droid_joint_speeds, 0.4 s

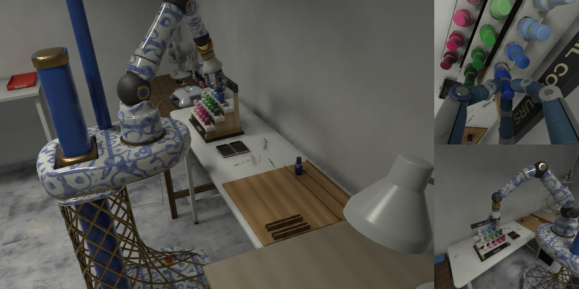R joints -26 40 28 95 -42 47 76, 469 356 211, 26 -1 -97, 97 0 26, 14, tips 0 -15 146, 13 7 146, -13 7 147. Torso joints 580. Base. Camera -36 -1220 778, 25 85 -46, 94 -32 -9

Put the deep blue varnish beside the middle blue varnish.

[0.00, 0.03, -0.02, -0.02, -0.01, -0.02, 0.00, 1.00, 0.000, 0.000, 0.000, 0.000, 0.000, 0.000, 0.000, 0.000, 0.000, 0.000, 0.000, 0.000, 0.000]
